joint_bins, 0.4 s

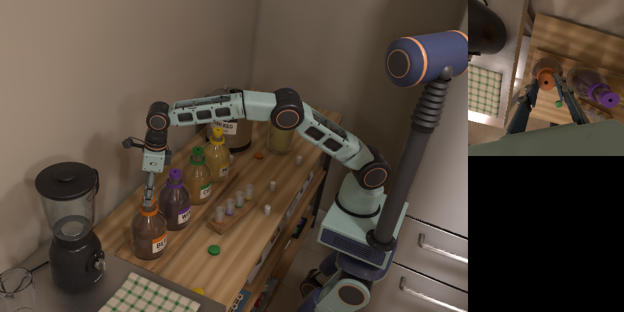R joints -38 51 -10 54 9 70 -5, 596 368 254, 9 7 -99, 55 -84 -1, 39. Torso joints 404. Base. Camera -106 1317 1219, 34 -75 -56, -88 -47 9

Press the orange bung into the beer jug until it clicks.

128 130 128 128 128 126 128 53 127 128 128 128
